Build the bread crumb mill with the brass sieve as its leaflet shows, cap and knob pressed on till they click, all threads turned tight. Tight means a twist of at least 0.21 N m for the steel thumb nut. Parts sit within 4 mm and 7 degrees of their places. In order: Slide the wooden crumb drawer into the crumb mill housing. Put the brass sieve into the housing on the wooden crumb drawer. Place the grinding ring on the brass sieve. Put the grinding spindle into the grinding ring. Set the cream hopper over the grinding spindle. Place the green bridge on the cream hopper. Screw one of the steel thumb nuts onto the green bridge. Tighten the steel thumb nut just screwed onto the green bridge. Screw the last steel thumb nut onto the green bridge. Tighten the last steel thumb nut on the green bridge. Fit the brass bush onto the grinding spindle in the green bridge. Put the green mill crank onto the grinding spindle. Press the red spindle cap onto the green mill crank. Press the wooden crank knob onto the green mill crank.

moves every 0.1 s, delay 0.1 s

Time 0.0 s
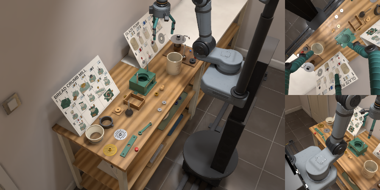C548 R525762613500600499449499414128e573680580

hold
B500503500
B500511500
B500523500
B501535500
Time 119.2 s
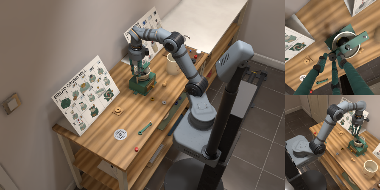C548 R489813581500600499517501598036e539731551

R500500500500442500500
R500500500500442500500
R500500500500442500500
R500500500500442500500
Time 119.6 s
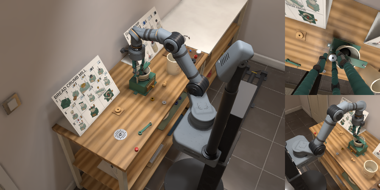C548 R489813581500600500434500575036e539730551

R500500500500442500500
R500500500499443500500e501503502
R500500500500443500500
R500501501500442500500
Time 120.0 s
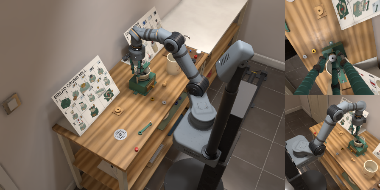C548 R489814581500600499400500497036e540731551

R500500500500442500500
R500500500500443500500
R500500500500442500500
R500500500500455499500
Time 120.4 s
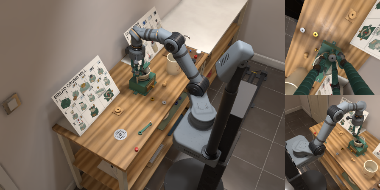C548 R489814581499600499439499421036e540731551

R500500500500479499500
R500500500500495500480
R500500500
hold
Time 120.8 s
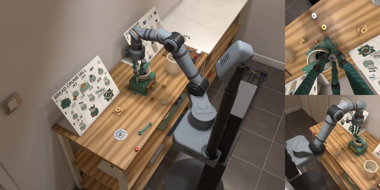C548 R489814581500600499466499406032e540731551

hold
hold
hold
hold
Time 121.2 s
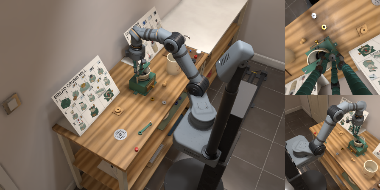C548 R489814581500600499465499406026e539731551

hold
R500500499500512500500
R500500499500532500500e501503501
R500500499500546500500
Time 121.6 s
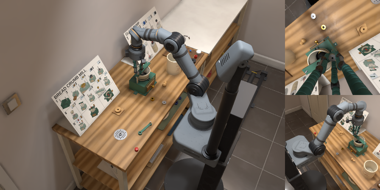C548 R489814581500600499452499412026e540731551

R500500499500551500500
R500500499500551500500
R500500499500550500500
R500500499500551500500
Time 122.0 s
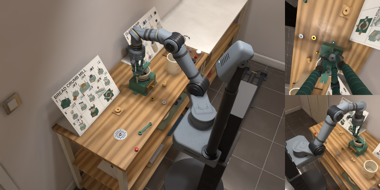C548 R489814581500600499405500469025e540731551

R500500499500551500500
R500500499500551500500e501502501
R500500499500551500500
R500500499500550500500
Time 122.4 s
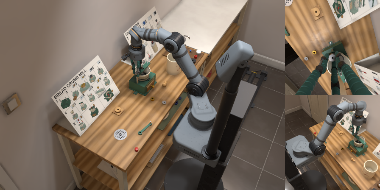C548 R489814581500600499411500546025e539731551

R500500499500547500500
R500500499500543500500
R500500499500538500500
R500500499500532500500
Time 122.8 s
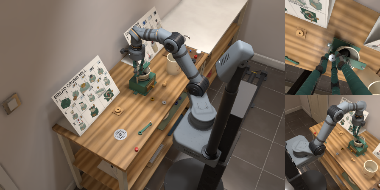C548 R489814581500600499466501594025e539731551

R500500499500526500500
R500500499500521500500
R500500499500516500500
R500500499500512500500
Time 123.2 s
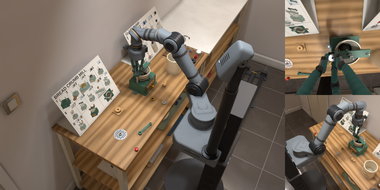C548 R489814581500600499498501600025e539730551

R500500499500508500500
R500500499500505500500
hold
hold
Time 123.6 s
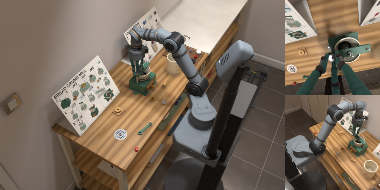C548 R489814581500600499505501600025e539730551

R500500499500501500510
hold
hold
hold
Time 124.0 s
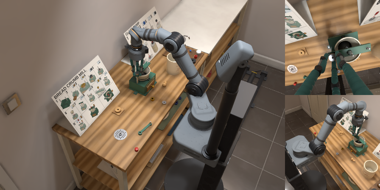C548 R489814581500600499506501600036e539730551

R500499501
R500495501
R500489500
R504484497500496500500
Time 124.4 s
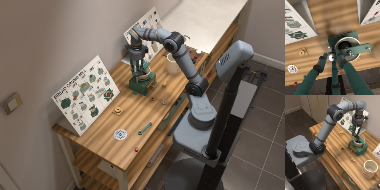C548 R489812581500600499506501600036e539730550

R508482495500490500500
R511488493500486500500
R514496492500482500500
R517502490500478500500
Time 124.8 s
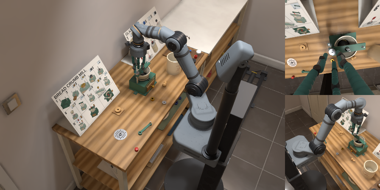C548 R493806579500600500489500599036e545726548

R521505487500474500511
R528511482500465499500e527494491
R534517478500456499500
R538522476499452500500
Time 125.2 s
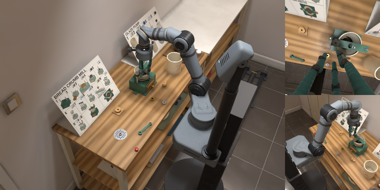C548 R504810572500600500444500583047e557723543

R539525475499450500500
R538529476500450499500
R536531477500453499500
R532532480499459499500
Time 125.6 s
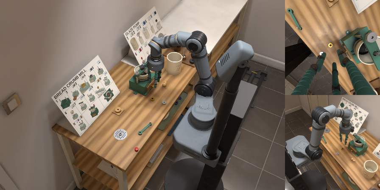C548 R521822562500600501402500522047e569720537

R527533483499466499500
R520532487499474499500
R514530491499482500500
R509525494499489500500
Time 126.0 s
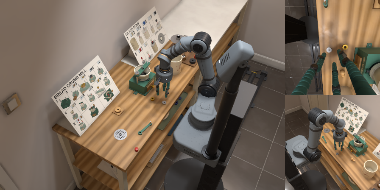C548 R531836555500600501403500474047e570721537

R505520497500494500500
R502514499
R501509499
hold
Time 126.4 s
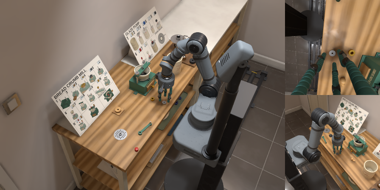C548 R534845554500600501406500466047e566723539

hold
hold
R499505500
R499510499
